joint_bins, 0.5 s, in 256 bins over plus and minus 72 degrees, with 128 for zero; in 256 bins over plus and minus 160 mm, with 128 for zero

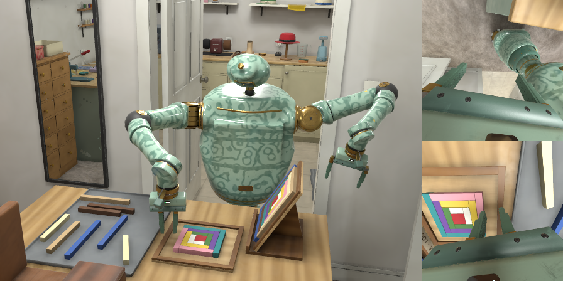R joints 111 34 -114 72 132 -91 58, 601 -252 67, 0 1 -100, 7 -100 -1, 28. L joints 30 113 -27 138 142 -91 46, 259 361 111, -22 -15 -96, -21 -96 20, 110. Torso joints 275. Base. Camera 1842 -63 806, -94 -5 -33, -6 100 2

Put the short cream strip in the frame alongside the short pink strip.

121 136 132 101 129 122 84 66 128 128 128 128 128 128 128 255 128 128 128 128
